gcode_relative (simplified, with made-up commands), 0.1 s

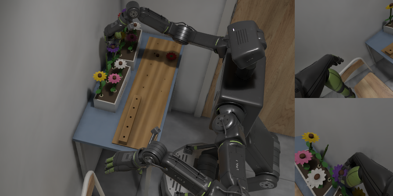R 645 -218 1006, -5 10 -99, 94 35 -1, 7, tips 15 30 124, 16 61 125, 7 44 71, -10 40 63, -21 40 57. L 382 448 1071, 0 0 -100, -100 0 0, 96, tips 15 12 123, 21 -106 124, 4 -106 125, -13 -107 122, -28 -104 102. Base. Camera 221 992 2254, 11 -60 -80, -97 -25 5

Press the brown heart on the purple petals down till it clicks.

T1 G91 G1 X0.0 Y0.0 Z0.0 A-0.2 B0.1 C3.7 S0.0
